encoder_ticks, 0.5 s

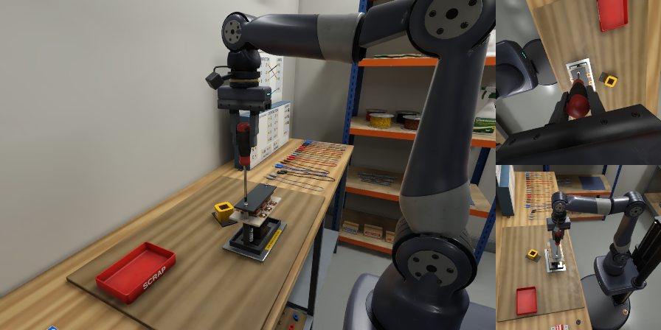R joints 8 13 71 0 96 83, 446 -50 327, 0 0 -100, 100 -1 0, 33. Torso joints 480. Base. Camera 194 477 489, 39 -85 -36, -91 -42 -1
2134,2195,2860,2050,3137,2992,33,480,0,0,2048

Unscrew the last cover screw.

2135,2196,2869,2049,3127,3602,0,480,0,0,2048
